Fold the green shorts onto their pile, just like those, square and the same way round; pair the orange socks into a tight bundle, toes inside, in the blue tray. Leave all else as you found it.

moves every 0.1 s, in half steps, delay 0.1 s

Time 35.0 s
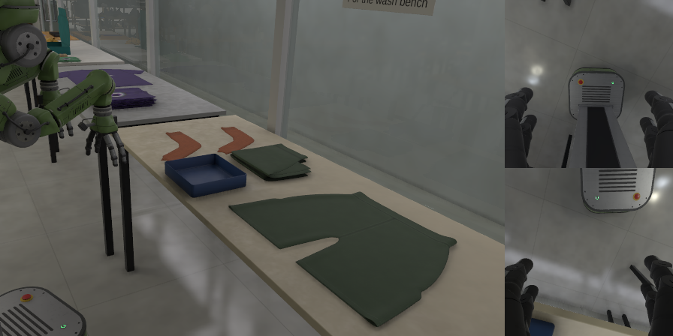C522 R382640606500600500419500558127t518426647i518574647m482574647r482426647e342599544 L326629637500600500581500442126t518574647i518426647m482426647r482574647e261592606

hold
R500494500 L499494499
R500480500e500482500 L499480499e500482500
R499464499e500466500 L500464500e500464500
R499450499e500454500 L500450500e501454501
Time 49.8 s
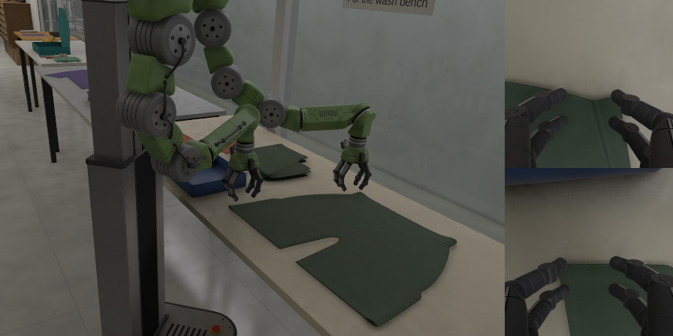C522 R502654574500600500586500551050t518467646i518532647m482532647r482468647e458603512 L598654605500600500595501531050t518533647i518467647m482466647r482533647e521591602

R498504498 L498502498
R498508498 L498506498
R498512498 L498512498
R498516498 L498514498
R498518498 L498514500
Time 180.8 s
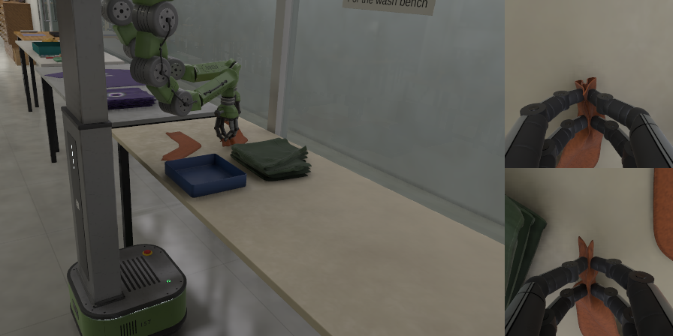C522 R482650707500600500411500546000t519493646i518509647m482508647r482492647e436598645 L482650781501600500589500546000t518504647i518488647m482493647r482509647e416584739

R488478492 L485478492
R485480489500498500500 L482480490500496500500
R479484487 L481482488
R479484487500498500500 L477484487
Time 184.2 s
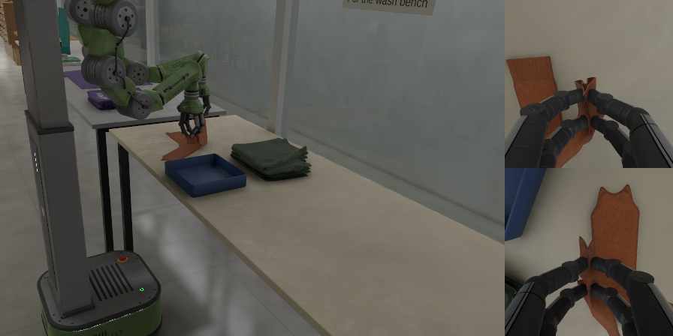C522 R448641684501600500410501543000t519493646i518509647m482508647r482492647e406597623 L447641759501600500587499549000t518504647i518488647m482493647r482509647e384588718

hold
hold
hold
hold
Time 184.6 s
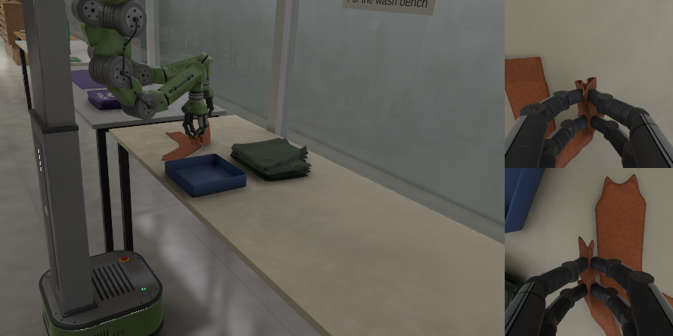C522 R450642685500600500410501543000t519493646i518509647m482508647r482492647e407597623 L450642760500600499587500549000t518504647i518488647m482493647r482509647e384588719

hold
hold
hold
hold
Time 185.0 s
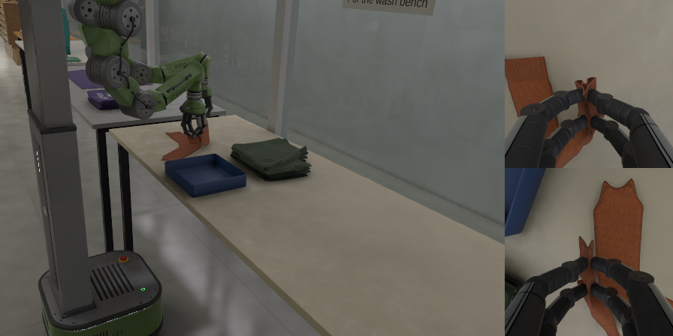C522 R449642685500600500410501543000t519493646i518509647m482508647r482492647e407597623 L449642760500600499587500549000t518504647i518488647m482493647r482509647e384588719

hold
hold
R495496493 L493496493
R497496492 L491496492500498500500
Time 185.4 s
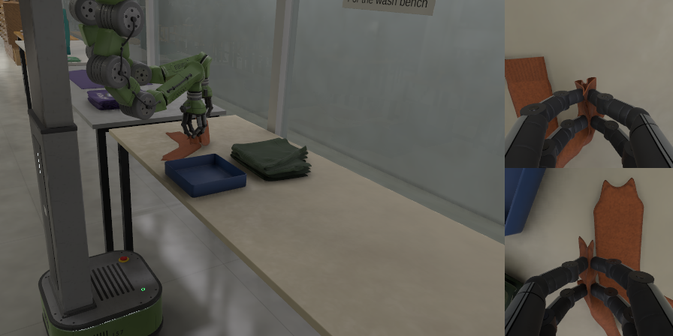C522 R449641685501600500410501543000t519493646i518509647m482508647r482492647e407597623 L449642759500600499587500549000t518504647i518488647m482493647r482509647e384588719

R497498489500498500500 L490496491
R495498488 L487496488500498500500
R494496486500498500500 L484496488500498500500
R494496486500498500500 L484494488
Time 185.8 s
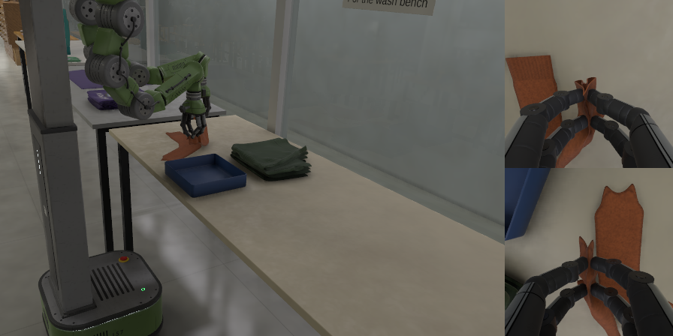C522 R448641683501600500409501542000t519493646i518509647m482508647r482492647e406597621 L446641758500600500586500550000t518504647i518488647m482493647r482509647e382589717

R494498486500498500500 L482496487500498500500
R494496486500498500500 L482496487
R492496485500496500500 L482498487500496500500
R491498486 L481498485
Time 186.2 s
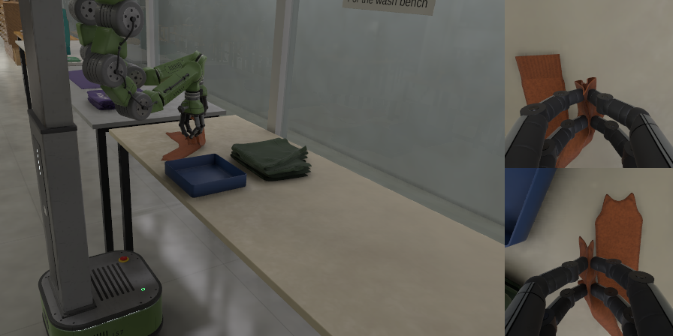C522 R447640680500600500409500541000t519493646i518509647m482508647r482492647e404597619 L443640755500600500586500551000t518504647i518488647m482493647r482509647e379590715

R489500488500498500500 L481496485501498501500
R488498486500498500500 L481498485501498501500
R488498486500496500500 L481500485500496500500
R487500488 L482498487
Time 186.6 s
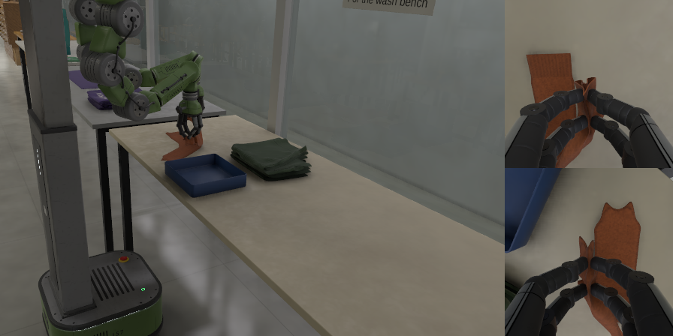C522 R445640677500600500408500539000t519493646i518509647m482508647r482492647e403597616 L439640752500600500585500553000t518504647i518488647m482493647r482509647e375592712

R485500489500498500500 L481500488499498501500
R484500491500498500500 L481502488499498501500
R484506491 L483504492500498500500
R481510494 L480510493
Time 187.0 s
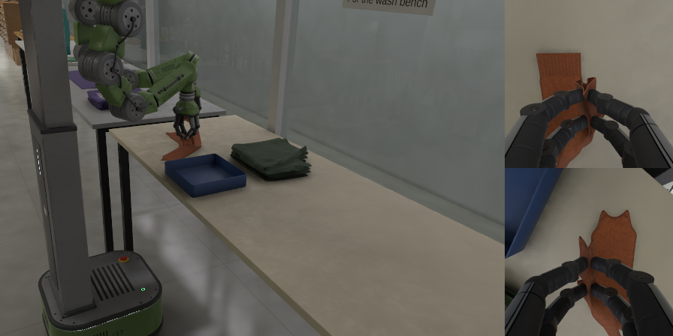C522 R442640676500600500407500537000t519493646i518509647m482508647r482492647e401597614 L436640750500600500584500555000t518504647i518488647m482493647r482509647e372593710

R480516495 L480516495
R479520497 L479520497
R479522497 L479522497
R479524497 L480522498
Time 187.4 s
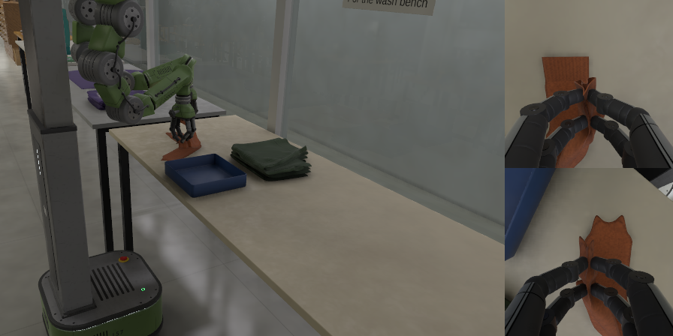C522 R438644675500600500407501537000t519493646i518509647m482508647r482492647e399598611 L432644749500600500584500555000t518504647i518488647m482493647r482509647e368595709

R479524497 L480524498
R480522498501500501500 L480522498
R481520497 L481520497
R483518498 L483518498
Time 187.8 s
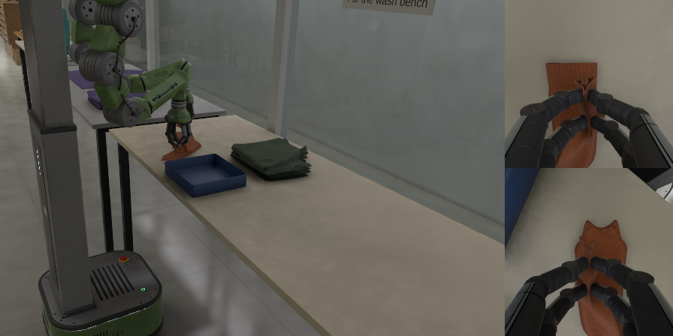C522 R435649675500600500407500537000t519493646i518509647m482508647r482492647e397600609 L428649749500600500583500555000t518504647i518488647m482493647r482509647e365598707

R484516497 L484516497
R484516497 L486514498
R484516497 L486514498
R487514496 L486516498
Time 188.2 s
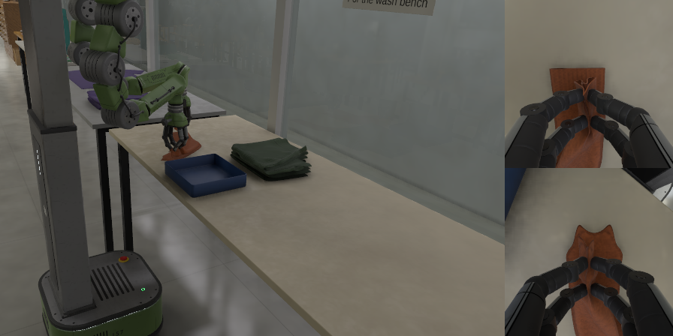C522 R431653674500600500407500537000t519493646i518509647m482508647r482492647e396601606 L425653749500600500584500555000t518504647i518488647m482493647r482509647e362599705

R489512498 L487514496
R489512498 L487512496
R489512498 L489512498
R490512499 L491510498
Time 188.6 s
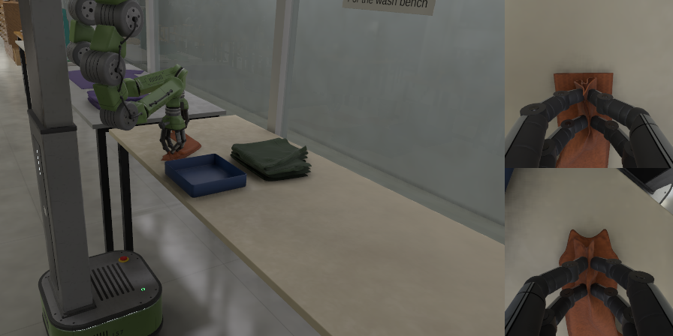C522 R429656674500600500407500537000t519493646i518509647m482508647r482492647e396602605 L422656749500600500583500555000t518504647i518488647m482493647r482509647e360600704

R491510498 L491508498
R491508498 L491508498
hold
hold
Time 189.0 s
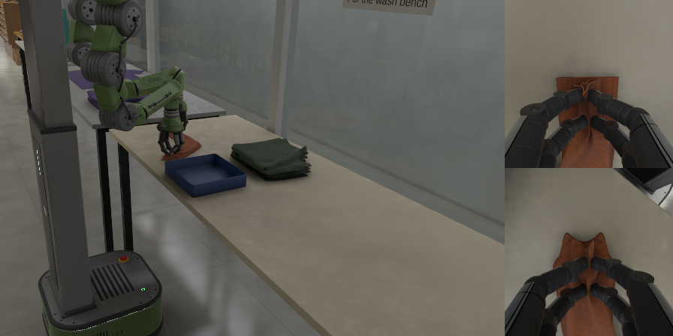C522 R427658674500600500407500537000t519493646i518509647m482508647r482492647e395603604 L421658748500600500584500555000t518504647i518488647m482493647r482509647e359601703

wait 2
R499502499 L499502499
R499504499t499533477m500453461r500546463 L499504499i500547464m500546461r500455463
R499506499t499525484i500462474m500461473r500537474 L499506499t500475483i500539475m500538473r500463474
Rt500510494i500482491m500482490r500517491 Lt500491494i500521491m500517490r500482491
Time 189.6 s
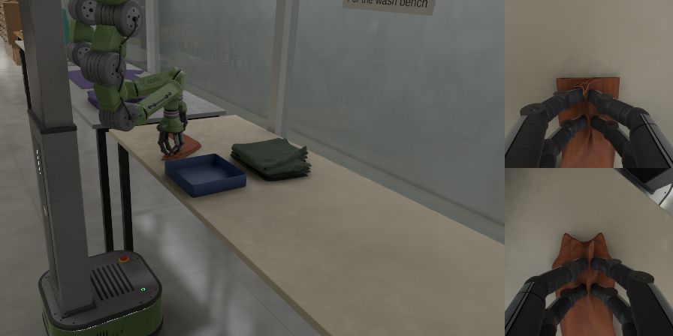C522 R427659674500600500407500537000t519493646i518509647m482508647r482492647e395603604 L421659748500600500584500555000t518504647i518488647m482493647r482509647e358601703

R499504499t500497500i500500499m500501498r500500499 L499504499t500505500i500503500m500498499r500500499
Ri500501500m500502499r500499499
Rt500494500i500506499m500506499r500494499 Lt500508500i500497500m500494499r500505500
Rt499494500i500506500m500506500r500493500 L500500500t500508500i500496500m500494500r500505500
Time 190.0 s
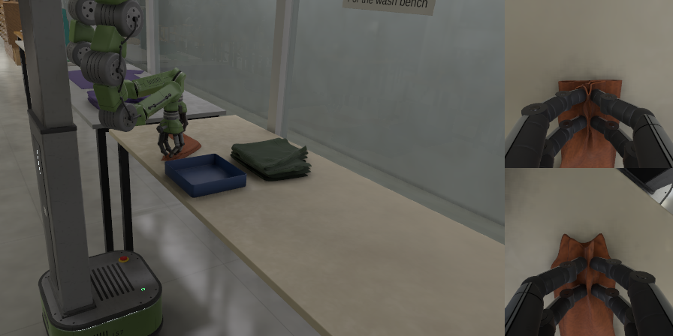C522 R427660674500600500407500537003t519491646i518510647m482510647r482491646e395603604 L421660748500600500583500555003t518509647i518490647m482491647r482510647e358601703

Rt500496500i500504500m500504500r500495500 Lt500505500i500495500m500494500
Rt500497500i500503500m500503500r500497500 Lm500497500
R500500500t500498500i500503500m500503500r500497500 Lt500502500i500496500m500497500r500503500
Rt500498500i500502500
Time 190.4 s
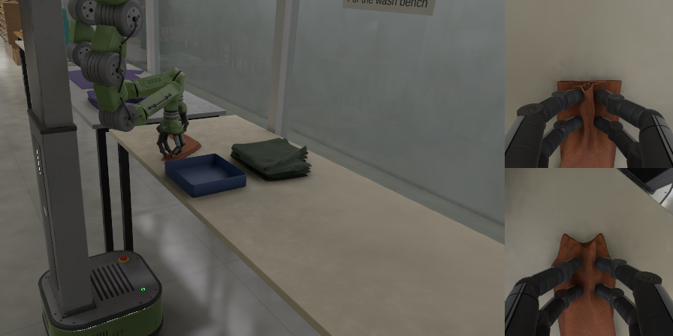C522 R427660674500600500407500537014t519485646i518515646m482515646r482485646e395603604 L421660749500600500583500555014t518515647i518486647m482485646r482514647e359601703

Lt500501500
Rt500497500i500503500m500503500r500497500 Lt500502500i500497500m500497500r500503500
Rt500496500i500504500m500503500r500497500 Lt500503500i500497500m500496500r500504500
R500500497t500497500 Li500497500
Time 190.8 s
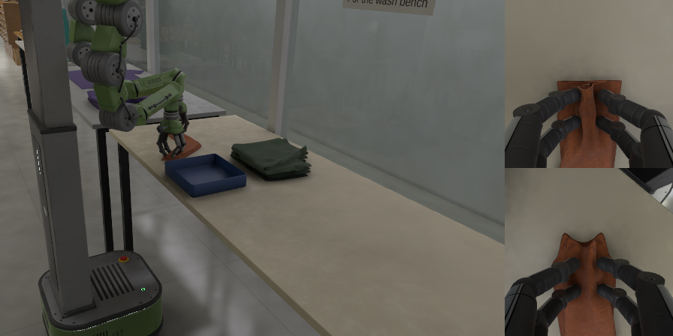C522 R427660674500600500407500537020t518482646i518518646m482518646r482482646e395603604 L421660749500600500583500555020t518518647i518482647m482482646r482517646e359601703

hold
Rt500497500i500503500m500503500r500496500 Lt500502500i500497500m500498500r500503500
Rt500497500i500503500m500504500 Lt500504500i500496500m500497500r500504500
Rt500497500i500503500 Lm500497500
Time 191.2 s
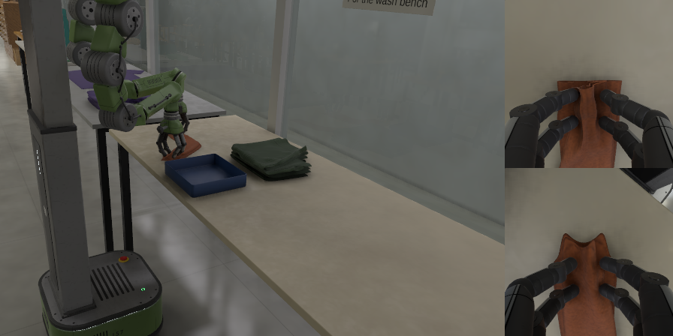C522 R427660674500600500407500537027t518478646i518521646m482521646r482479646e395603604 L421660749500600500583500555026t518521647i518479647m482479646r482521647e359601703

hold
Rt500497500i500503500m500503500r500497500 Lt500502500i500498500m500497500r500502500
Rt500496500i500504500m500504500r500496500 Lt500503500i500496500m500496500r500504500
R501498499t500497500i500503500m500503500 Lt500503500i500497500r500503500
hold
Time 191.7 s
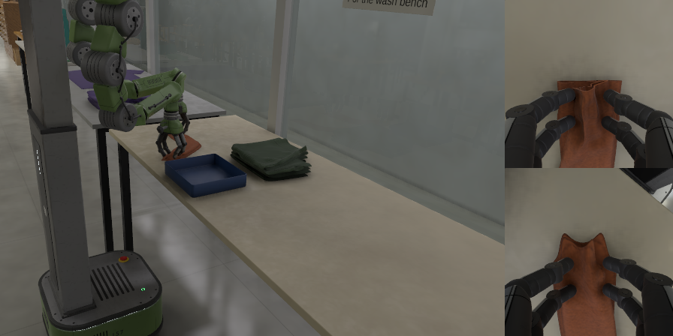C522 R427660674500600500407500537035t518474646i518525646m482525647r482475646e395603604 L421660749500600500584500555034t518525647i518475647m482475646r482525647e359601703

Rt500497500i500503500m500503500r500496500 Lt500502500i500498500m500498500r500502500
Rt500497500i500504500m500504500r500496500 Lt500504500i500496500m500496500r500504500
Ri500503500
L497498500
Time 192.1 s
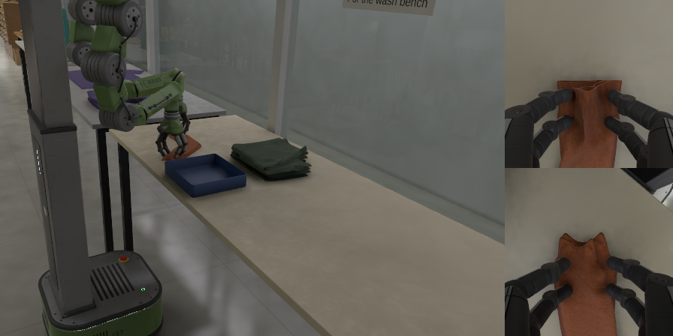C522 R428660674500600500407500537043t518471646i518529647m482529647r482471646e395603604 L421660749500600500584500555042t518529647i518471647m482471647r482529647e359601703

Rt500497500i500503500m500503500r500497500 Lt500502500i500498500m500498500r500502500
Rt500496500i500504500m500503500r500496500 Lt500503500i500497500m500497500r500504500
Ri500503500m500503500 Li500497500m500497500
hold
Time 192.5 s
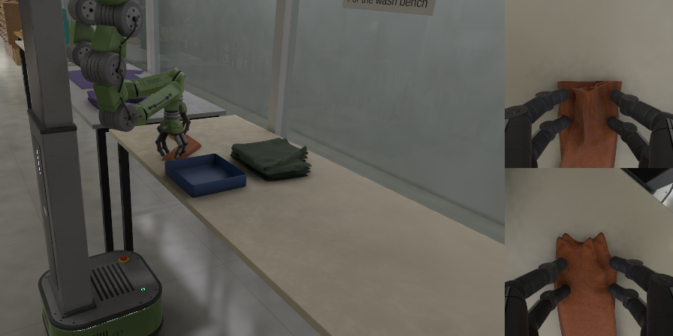C522 R428660674500600500407500537050t518467646i518532647m482532647r482468646e395603604 L420660749500600500584500555048t518532647i518468647m482468647r482532647e358601703

Rt500497500i500503500m500503500r500497500 Lt500502500i500497500m500498500r500502500
Rt500496500i500504500m500504500r500496500 Lt500504500i500496500m500496500r500504500
R501500499t500497500
hold
Rt500498500i500503500m500503500r500497500 Lt500502500i500498500m500497500r500502500
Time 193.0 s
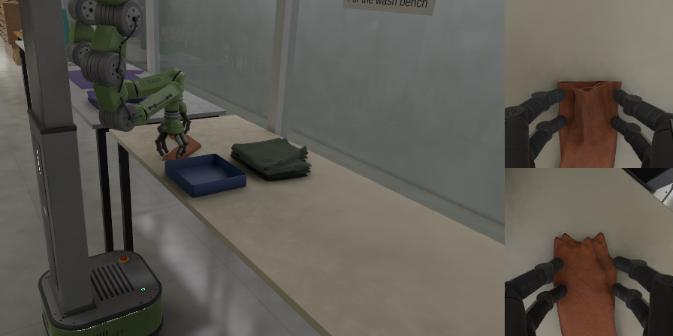C522 R428660674500600500407500537057t518463646i518536646m482536647r482464646e395603604 L420660749500600500584500555057t518536647i518464647m482464647r482536647e358601703

Rt500496500i500504500m500504500r500496500 Lt500504500i500496500m500496500r500504500
Rt500497500
Lt500502500
Rt500498500i500503500m500502500r500497500 Lt500502500i500497500m500497500r500503500
R500498497t500496500i500504500m500504500r500495500 Lt500504500i500496500m500496500r500504500
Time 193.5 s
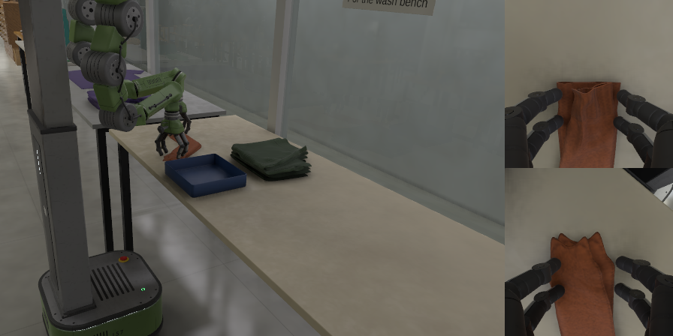C522 R428660674500600500407500537064t518460646i518540646m482540647r482461646e395603604 L420660749500600500584500555064t518540647i518460647m482460647r482540647e358601703

L497500500t500503500
hold
Rt500498500i500502500m500502500r500497500 Lt500502500i500497500m500497500r500503500
Rt500498500i500502500m500502500
R500500497 Lt500502500
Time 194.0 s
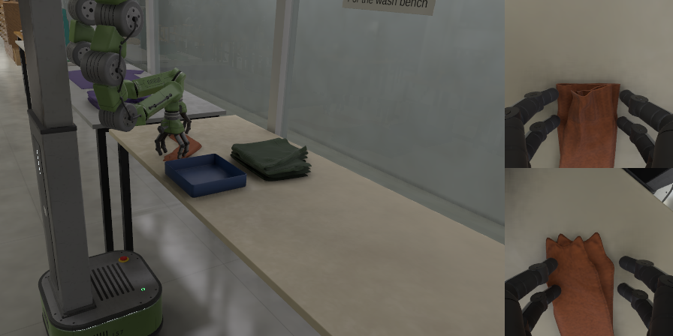C522 R428660673500600500407500537073t518456646i518544647m482544647r482456646e395603604 L420660749500600500584500555072t518544647i518456647m482456647r482544647e358601703

hold
Rt500498500i500502500m500502500r500498500 Lt500502500i500498500m500498500r500502500
Ri500502500m500502500 L499498501
R498498496t500498500i500502500m500502500r500497500 Lt500503500i500497500m500497500r500503500
Rt500498500i500503500m500503500r500497500 L496498502
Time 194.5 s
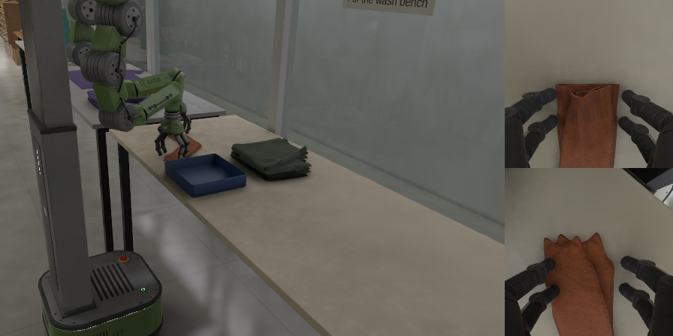C522 R428660673500600500407500537077t518454646i518546647m482546647r482454646e395603604 L420660749500600500584500555076t518546647i518454647m482454647r482546647e358601703

R500498494 L496498502t500502500i500497500m500498500r500502500
R500498494t500497500i500503500m500503500r500497500 L494498503t500502500m500497500r500502500
R498498493t500498500 L496496504t500502500i500498500r500502500
Rt500497500i500503500m500503500r500496500 L496496504t500503500i500497500m500497500r500503500
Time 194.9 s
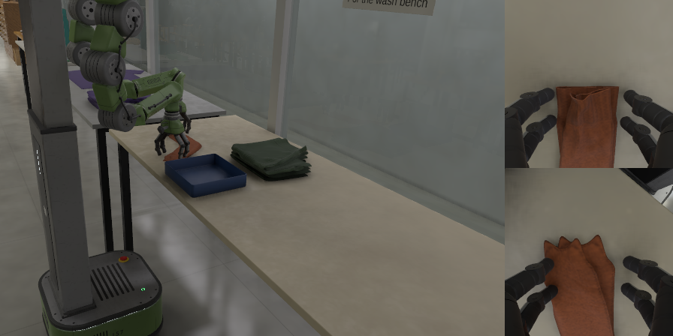C522 R428659672500600500407500537082t518451646i518549647m482549647r482452646e395603603 L420660750500600500584500555082t518549647i518451647m482451647r482549647e358601704

R498498493i500502500m500502500r500498500 L496498504
R498498493t500497500i500503500m500503500r500496500 L493498505t500503500i500497500m500497500r500503500
R498498493t500499500i500502500m500502500r500498500 L493498505m500498500
R498498493t500497500i500504500m500504500r500496500 L495498506t500503500i500497500m500497500r500503500
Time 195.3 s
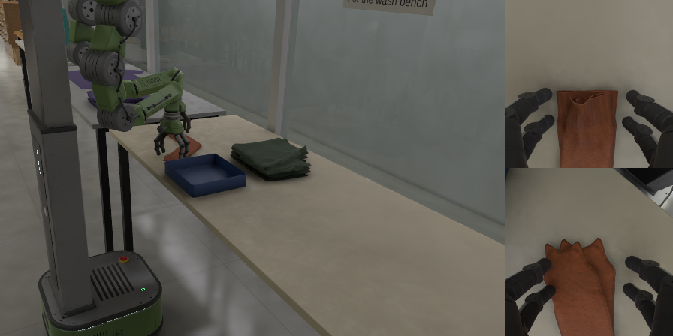C522 R428659671500600500407500537087t518448646i518551647m482551647r482449646e394603602 L419659751500600500584500555088t518552647i518448647m482448647r482551647e358601704

R497498492t500499500i500502500m500502500r500499500 L495498506t500501500m500498500
R497498492t500496500i500504500m500504500r500496500 L495496506t500503500i500496500m500496500r500504500
R498498493t500498500i500501500m500501500r500498500 L495496506t500502500i500498500m500498500r500502500
R500498492t500496500i500504500m500504500r500496500 L495496506t500504500i500497500m500496500r500504500
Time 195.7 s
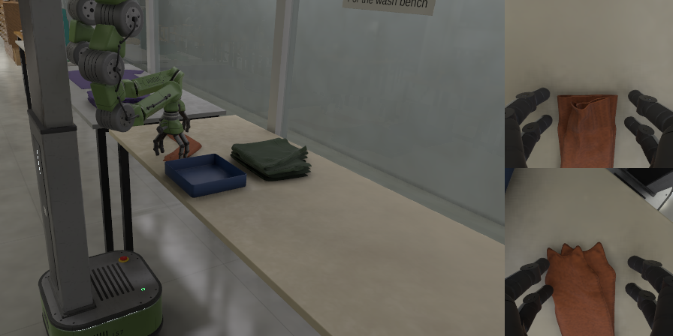C522 R428659670500600500407500537093t518446646i518554647m482554647r482446646e394602601 L418659752500600500583500555093t518554647i518445647m482445647r482554647e358601704

R498498490 L493498505
L494498503m500498500r500502500
Ri500501500
hold
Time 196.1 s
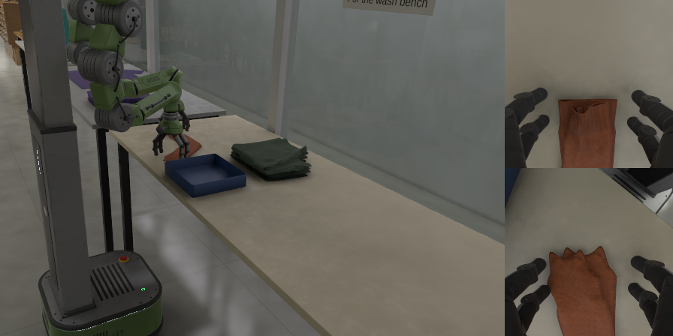C522 R428659669500600500407500537100t518442647i518558647m482558647r482442646e393602600 L417659754500600500584500555099t518558647i518443647m482442647r482558647e358601705

hold
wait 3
R497500500
hold
hold
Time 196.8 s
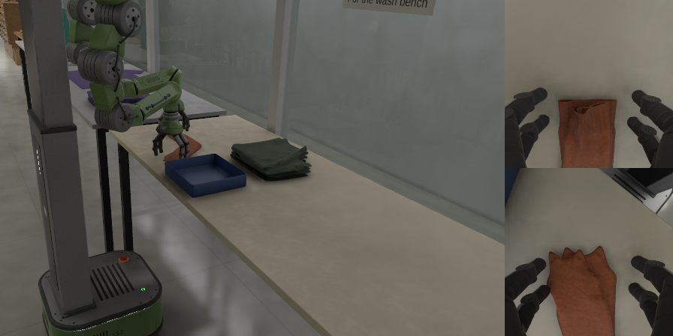C522 R428659669500600500407500537100t518442647i518558647m482558647r482442646e393602600 L417659754500600500584500555100t518558647i518443647m482442647r482558647e358601705

R499498499
hold
R500500497
R504500496 L497500500
R507500495
R508502497 L499502499
R507504495
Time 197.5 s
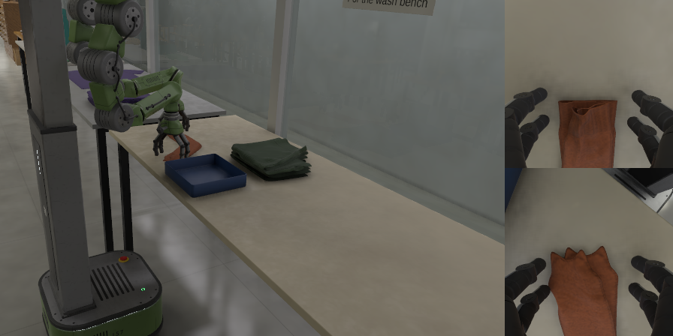C522 R428659668500600500407500537100t518442647i518558647m482558647r482442646e393602600 L417659754500600500584500555100t518558647i518443647m482442647r482558647e358601705

R504504496 L499504499
R500504497 L499504499
R499506499 L499506499
R499508499 L499506499
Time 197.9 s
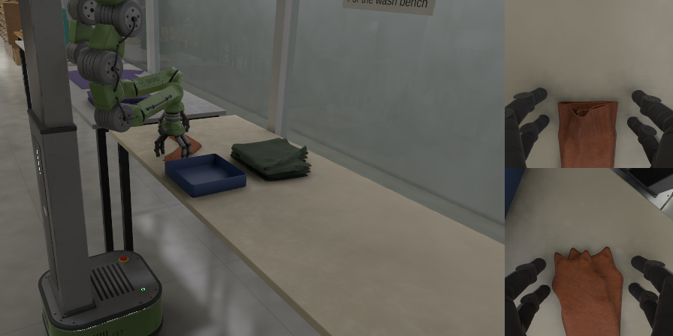C522 R430660668500600500407500537100t518442647i518558647m482558647r482442646e393602600 L417660754500600500583500555100t518558647i518443647m482442647r482558647e358601705

R500508500 L499508499
R500506500 L499508499
R499506499 L499506499
R499504499 L499506499
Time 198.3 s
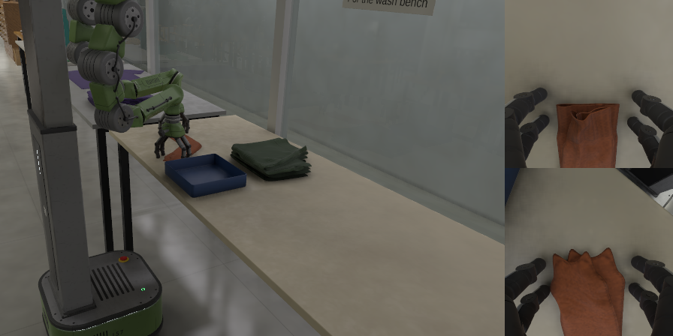C522 R430662668500600500407500537100t518442647i518558647m482558647r482442646e393603600 L417661754500600500584500555100t518558647i518443647m482442647r482557647e358602704

hold
Li500499500r500501500
hold
Rr500500501
R499504499t500502500i500499500m500499500r500503501 Lt500498500i500501500m500501500r500499500
Rt500507501i500491501m500491501r500511501 Lt500492500i500510501m500510501r500490501
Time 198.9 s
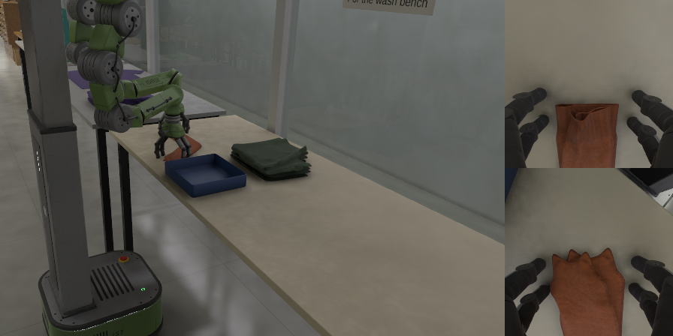C522 R430662668500600501407500537100t518442647i518558647m482558647r482442646e393603600 L417661754500600500584500555100t518558647i518442647m482442647r482557647e358602705

Rt500514501i500480501m500480501r500521501 Lt500484501i500522501m500522501r500478501
R499504499t500520500i500469499m500469499r500532499 Lt500478499i500534498m500534498r500466498
Rt500496499i500503499m500504499r500496499 Lt500505499i500497499m500496499r500504499
Rt500488499i500514499m500515499r500485499 Lt500513499i500484499m500484499r500516499
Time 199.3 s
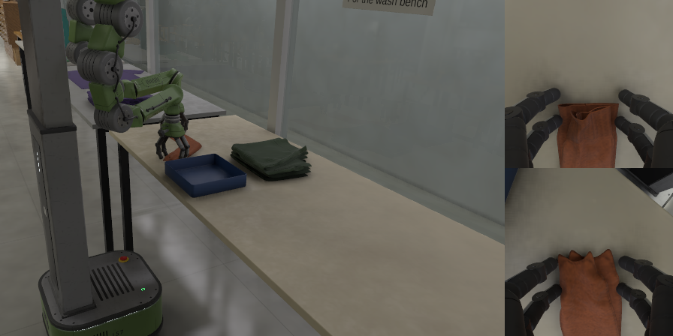C522 R429661668500600501407500537065t518458647i518538647m482537647r482462647e393603600 L417661754500600500583500555060t518540647i518464647m482464647r482536647e358601705

Rt500484499i500522499m500523499r500477499 Lt500517499i500475499m500475499r500525499
Rt500495500i500516499m500516498r500483499 Lt500506500i500482498m500482498r500518498
Ri500510499m500510498r500488499 Lt500501500i500488498m500488498r500513498
Rt500502500i500505499m500499500 Li500494499m500495499
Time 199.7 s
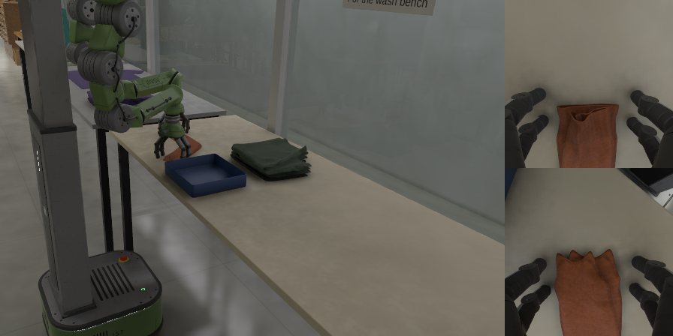C522 R429662668500600501407500537100t518443646i518558646m482559646r482443646e393603600 L417662754500600500584500555099t518557646i518442646m482441646r482557646e358602705

Ri500502499m500495501 Li500498500m500501500r500502500
Rt500503500i500499500m500495501r500500501 Lt500498500i500506501m500507501r500494501
Rt500509501i500487502m500488502r500513502 Li500508502m500507502r500492502
Rt500521500i500472502m500473501r500529502 Li500506501
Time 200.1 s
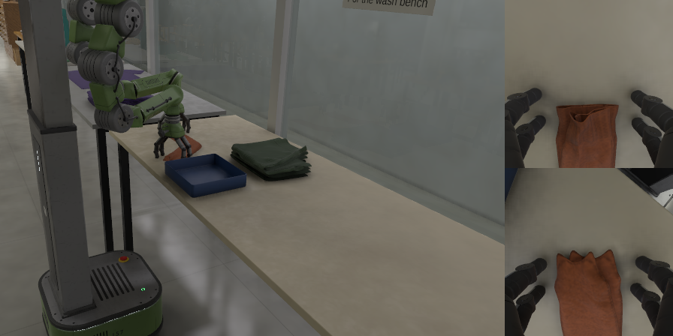C522 R430662668500600500407500537103t518444646i518562646m482560646r482437646e393603600 L417662754500600500584499555103t518557646i518438645m482439645r482561645e358602704

Rt500533497i500455497m500455496r500547497 Li500508501m500508501r500493501
R497506497t500537492i500446488m500447487r500555488 Lm500506501
Rt500526492i500461488m500464488r500541487 Lm500506500
Rt500515496i500482493m500484494r500519492 L499504499t500499500
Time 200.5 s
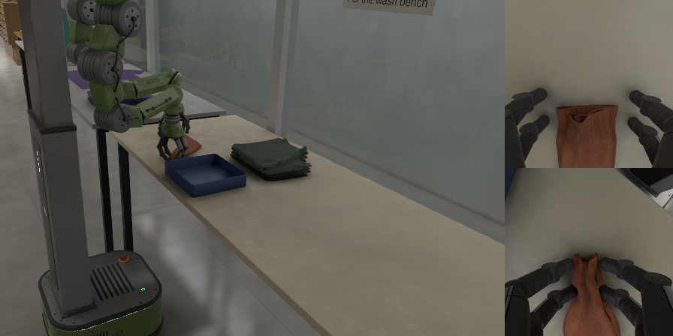C522 R429662668500600500407500537028t518477644i518520644m482518643r482479645e393603600 L417662754500600500584500555096t518555646i518443646m482443646r482558646e358602705

Rt500511499i500496500m500491498r500510497 Lt500498500
Rt500504502i500506504m500500502r500501501 Lt500495501i500513501m500512501r500487501
Rt500497504i500513506m500508505r500493504 Lt500480500i500534498m500532498r500466498
Rt500494504i500514505m500510505r500490504 Lt500469497i500549492m500547492r500451492
